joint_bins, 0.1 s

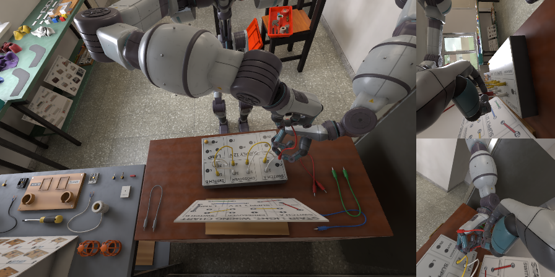R joints 130 20 -99 84 124 -56 -34, 729 146 297, 1 0 -100, 0 100 0, 0, tips 25 49 133, 28 63 135, 9 56 78. L joints 125 51 -125 93 2 45 7, 753 131 132, 57 -64 -52, 70 71 -10, 0, tips 24 -42 133, 28 -67 135, 9 -54 81. Torso joints 460. Base. Camera 1030 -27 799, -49 -12 -86, 3 99 -16

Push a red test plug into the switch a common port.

122 128 127 129 124 132 127 0 128 128 128 128 128 128 128 128 128 118 128 134 125 126 129 126 0 128 128 128 128 128 128 128 128 128 130 128 128 128
